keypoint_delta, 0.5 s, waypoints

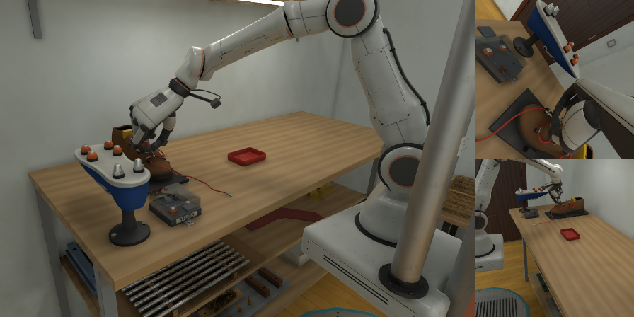R -244 350 899, -24 92 29, -70 4 -71, 0, tips 24 59 154, 26 79 156, 10 64 92, -14 60 81, -31 59 74. Base. Camera 445, 2 37 93, 100 -4 0

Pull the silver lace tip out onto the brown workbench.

R485485520t500503499i500498499m500500500r499500500l501500501 B500500500
